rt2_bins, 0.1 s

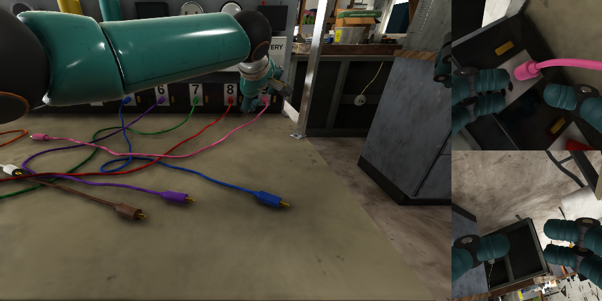R 502 -344 132, 67 0 -74, 27 93 25, 26, tips 0 -22 129, 12 21 131, -12 21 131. L 735 -95 55, 77 -26 -58, -34 60 -72, 28, tips 0 22 129, 12 -21 131, -12 -25 132. Base. Head 0 29. Camera 191 -1 192, 88 0 -48, 0 -100 0

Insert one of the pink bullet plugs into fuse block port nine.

0 128 128 128 128 128 128 203 128 128 128 128 128 128 128 128 128 120 138 137 130 130 132 194 128 128 128 128 128 128 128 128 128 128 128 128 128 128
